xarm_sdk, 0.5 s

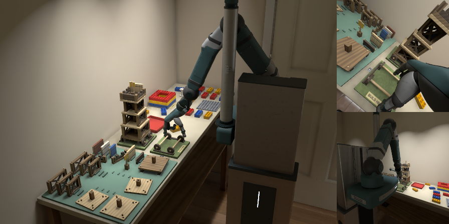R 17 440 87, -6 -17 -98, 4 98 -17, 60, tips 15 -4 125, 15 100 126, 6 43 75. Base. Camera -1350 -122 931, 82 36 -44, 38 -92 -3
arm.set_servo_cartesian([16.7, 440.0, 87.3, -170.0, -3.1, 177.1])
arm.set_gripper_position(532)
arm.move_thumb(15.1, -3.5, 124.7)
arm.move_index(15.5, 99.6, 125.6)
arm.move_middle(6.0, 43.4, 74.5)
base.move(0.0, 0.0, 0.0)

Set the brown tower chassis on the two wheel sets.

arm.set_servo_cartesian([-13.8, 475.6, 116.3, -177.3, -13.6, 166.0])
arm.set_gripper_position(259)
arm.move_thumb(15.2, 17.8, 124.7)
arm.move_index(15.5, 76.7, 125.4)
arm.move_middle(6.3, 43.1, 75.0)
base.move(0.2, 0.0, 0.0)
